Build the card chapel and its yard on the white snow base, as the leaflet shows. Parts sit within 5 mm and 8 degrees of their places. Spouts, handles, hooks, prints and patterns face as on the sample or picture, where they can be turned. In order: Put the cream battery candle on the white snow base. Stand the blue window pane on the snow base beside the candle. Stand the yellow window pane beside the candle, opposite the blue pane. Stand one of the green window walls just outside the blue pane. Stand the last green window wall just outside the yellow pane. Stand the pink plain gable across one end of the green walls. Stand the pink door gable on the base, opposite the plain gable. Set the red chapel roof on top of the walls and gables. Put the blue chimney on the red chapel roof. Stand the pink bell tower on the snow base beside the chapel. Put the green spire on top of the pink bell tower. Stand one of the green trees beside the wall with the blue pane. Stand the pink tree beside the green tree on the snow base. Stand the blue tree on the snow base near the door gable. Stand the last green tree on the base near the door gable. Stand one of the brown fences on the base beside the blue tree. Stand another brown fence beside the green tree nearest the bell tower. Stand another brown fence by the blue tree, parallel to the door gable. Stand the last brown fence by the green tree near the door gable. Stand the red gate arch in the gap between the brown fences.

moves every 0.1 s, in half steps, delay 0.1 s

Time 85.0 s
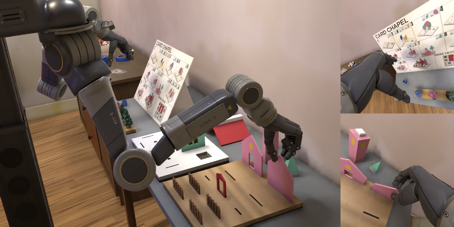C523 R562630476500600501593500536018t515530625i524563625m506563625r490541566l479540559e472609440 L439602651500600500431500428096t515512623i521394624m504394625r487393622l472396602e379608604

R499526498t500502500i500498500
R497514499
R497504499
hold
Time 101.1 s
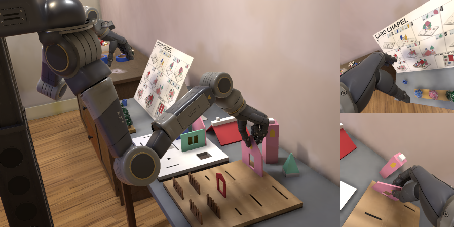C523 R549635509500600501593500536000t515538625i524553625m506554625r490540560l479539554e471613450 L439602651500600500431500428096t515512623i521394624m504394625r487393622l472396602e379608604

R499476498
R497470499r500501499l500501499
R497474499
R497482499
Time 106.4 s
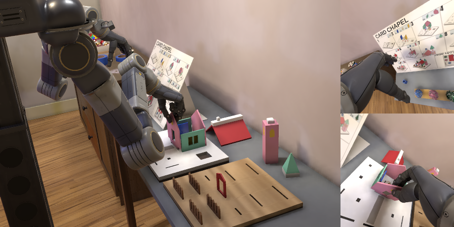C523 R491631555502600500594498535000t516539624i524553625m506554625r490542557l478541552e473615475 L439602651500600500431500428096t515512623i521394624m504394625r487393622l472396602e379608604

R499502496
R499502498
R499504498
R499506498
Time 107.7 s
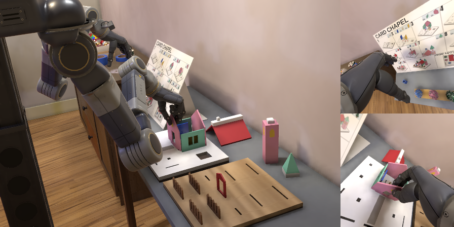C523 R491633555502600500594498535000t515539624i524553625m506554625r490542557l478541552e471616474 L439602651500600500431500428096t515512623i521394624m504394625r487393622l472396602e379608604

R497512499
R499508498502500499500
hold
hold
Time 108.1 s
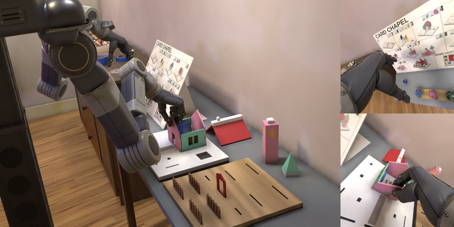C523 R491634555502600501594498535000t515539624i524553625m506554625r490543556l478542551e470617473 L439602651500600500431500428096t515512623i521394624m504394625r487393622l472396602e379608604

R497502497t501507498i499496499m500497499
R497500497t500503500i500499500m500499500
R499498498t500499500i500501500m500501500
Rt500498500i500502500m500502500
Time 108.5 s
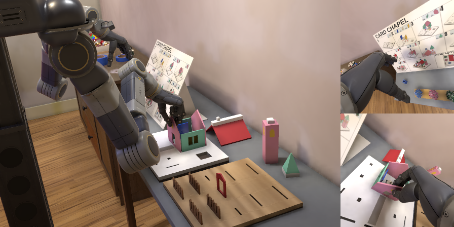C523 R491634555502600501594498535000t515538625i524553626m506554625r490543556l478542551e470617473 L439602651500600500431500428096t515512623i521394624m504394625r487393622l472396602e379608604

R499498498t500497499i500503499m500503499
Rt500496500i500504500m500504500
R499496498t500496500i500506500m500505500r500498503l501498502
Rr500499503l500499503
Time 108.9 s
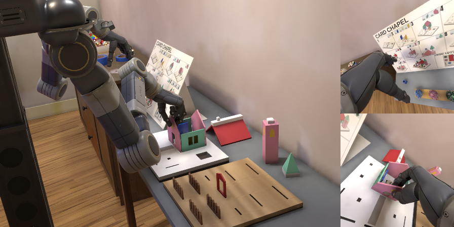C523 R491634555502600501594498535007t515535624i524556625m506557625r490543556l478542551e470617473 L439602651500600500431500428096t515512623i521394624m504394625r487393622l472396602e379608604

Rr500498507l501498505
Rl500499503
Rr500500504l500500502
Rr500500502l500500502 Lr500502500
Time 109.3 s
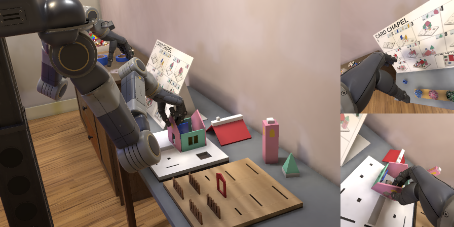C523 R491633555502600501594498535013t515533624i524561625m506561625r490541563l478540556e470616474 L439602651500600500431500428096t515512623i521394624m504394625r487393622l472396602e379608604

Rr500500502 Li501500500m501500500r500520501l501508504
Li502500500r501551487l503537506
Rl501500502 Li502500500m502500500r502562458l507561486
Rm500501500 Lr502542447l506554460
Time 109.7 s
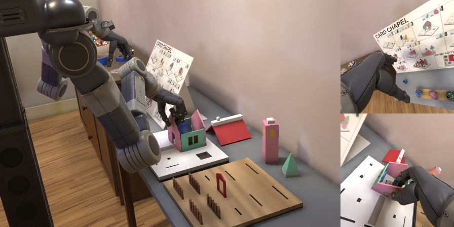C523 R491633555502600501594498535014t515532624i524561625m506561625r490541565l478540558e470616474 L439602651500600500431500428096t515512623i522395624m505394625r488417621l473408608e379608604

Lr502516462l505527456
Rl500499501 Ll501504473
Lr500500498l500500491
R499498496 L501498496t500496501i501507501m500504500r500499496l500499495
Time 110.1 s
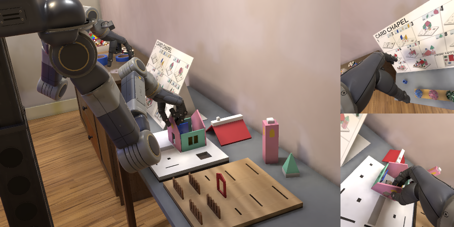C523 R491633555502600501594498535014t515532624i524561625m506562625r490541566l479539559e470616474 L439602651500600500431500428096t515512623i523394624m506394625r490460570l479462565e379608604

R499486496 L506498487499498498500t500488501i501515501m500512500l500500496
R499470496 L514500474499492498500t500489501i500514501m500512500r500500497
R499446498e539480526 L528502456499484498500t500487500i500511500m500512500
R499428492e546472532 L543502437497478497500t500488500i500511500m500512500
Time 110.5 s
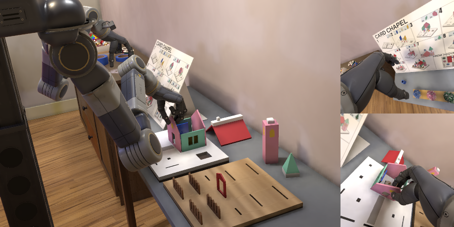C523 R491630555502600501594498535014t515532624i524561625m506562625r490541566l478539560e472616475 L441602648500600500433500426081t515502624i524408626m506404625r490460566l479461560e380609604

R508432463500502500500 L558502426496474495500t500487500i500511500m500512500
R517450430499506503500 L565502421495470493500t500487500i500511500m500512500
R523470406499510503500 L569502420497470492500t500489500i500511500m500512500e557500522
R525482399500510500500 L570502423497472492500t500490500i500505500m500511500e556486541
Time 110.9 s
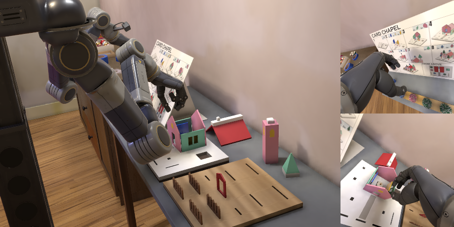C523 R493617547501600501594498533014t515532624i524561625m506562625r490541566l478539560e477613476 L453603634504600497448500414053t515488624i524421626m506418625r490460566l479461560e389611604

R521488411500508500500 L564500436498476494500t500498500i500505500m500505500e530442589
R516492428498508501500 L554502450496480495500t500498500m500503500e516396624
R515492437497508499500 L545504460497482497500e528376622
R518492427499508498500 L554506455496478495500t499500500e570364604
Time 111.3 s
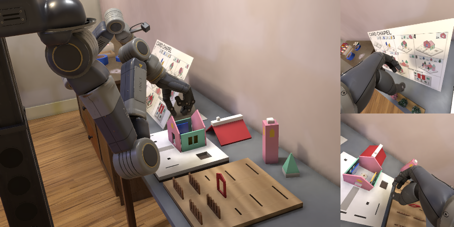C523 R498614528501600501596499526014t515532624i524561625m506562625r490541566l478539560e468617465 L467603619509600497465501406037t515480624i524428626m506428625r490460566l479461560e396599621

R524490408500508500500 L570504442497474492500t500497499i500502499m500502499e615362575
R526488397498510501500 L580502434497472492500t501490499i499505499m500505499r500499498l500499498e643372537
R527486394498510501500 L584500433497472492500t500499500i500500499m501500500r500499500l500499500e646394502
R525488395500510500500 L585500435497472492500t500501501i500498501m500499501r500500501l500500501e637424473
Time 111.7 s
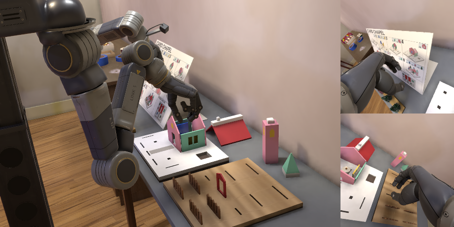C523 R503612510501600501598499520014t515532624i524561625m506562625r490541566l478539560e455621459 L482605608513599498482501402031t515477624i524431625m506430625r490460565l479461559e419571638

R525486395500510500500 L585502437499472492500e628442453
R524486396498512501500 L584504439500474494500t500501500m500499500e615450441
R526486397498512501500 L588502442500474494500e600446436
R526488397500510500500 L589502446499474492500e593442423
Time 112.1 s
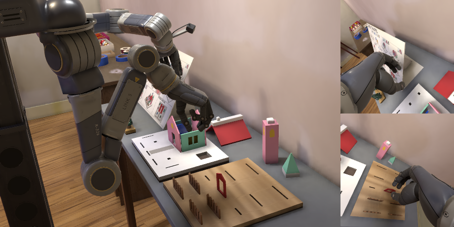C523 R508609487501600501599499512014t515532624i524561625m506562625r490541566l478539560e447621459 L501605595518598501503501400033t515478625i524429626m506429626r490460566l478461560e448556628

R525488395500510500500 L590502448500476494500e580444415
R525486395498510501500 L593504451500478494500e571466410
R524486397498510501500e521488452 L592506456502478493500e564496406
R525488399500512500500e521488447 L584528461502480493500e552524409
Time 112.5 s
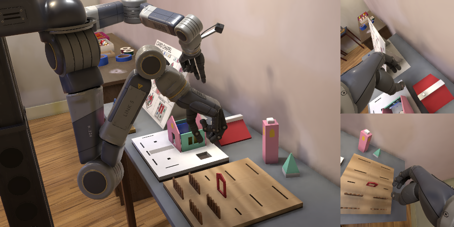C523 R515606464500600501600500505014t515532624i524561625m506562625r490541566l478539560e449619453 L522606583522598505522500402033t515477624i524429626m506429625r490460566l478461560e466545610

R525486399500512500500 L571556468501484496500e542542410
R523486404497510499500 L546580481501488496500e526550431
R520488414497508499500 L521596492e513556453
R515488435500506500500 L505598502e502562471
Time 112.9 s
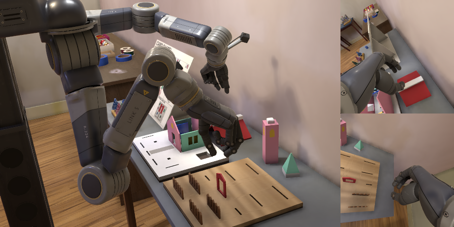C523 R520604442500600500600500496014t515532624i524561625m506562625r490541566l478539560e453616441 L538617576524597509535500406033t515477624i524429626m506429625r490460566l478461560e475552591

R509490461500506500500 L499590504500500500500e496558476
R504496482 L496570501
R500498494 L496542501
L496520501
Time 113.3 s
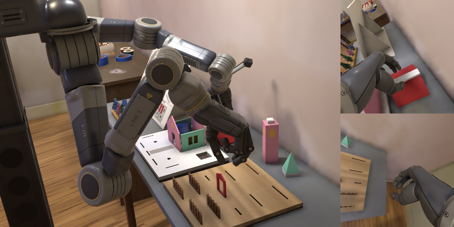C523 R523602431499600501600501493014t515532624i524561625m506562625r490541566l478539560e454613436 L539636576524597509535500406033t515477624i524429626m506429625r490460566l478461560e475564585

L496506501
hold
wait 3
R497498503 L497498503
L496498506
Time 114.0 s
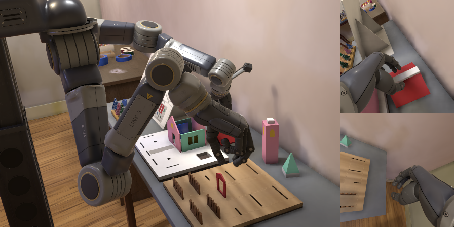C523 R523602431500600500600501493014t515532624i524561625m506562625r490541566l478539560e454613437 L539639576524597509535500406033t515477624i524429626m506429625r490460566l478461560e475566585

R497498503
hold
hold
L497510499
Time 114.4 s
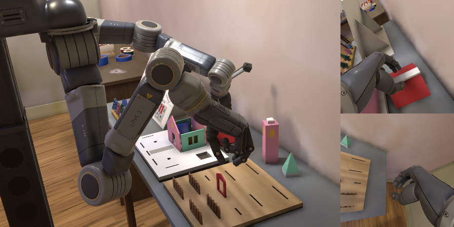C523 R523602432500600500600501493014t515532624i524561625m506562625r490541566l478539560e454613437 L539639576524597509535500406033t515477624i524429626m506429625r490460566l478461560e475566585

R496498501 L496520501i500502499
L496522501t500495499i500504499m500502499r500500499l500500499
L496520501t500498500i500502500m500502500
L496514501499500498500t500497500i500502500
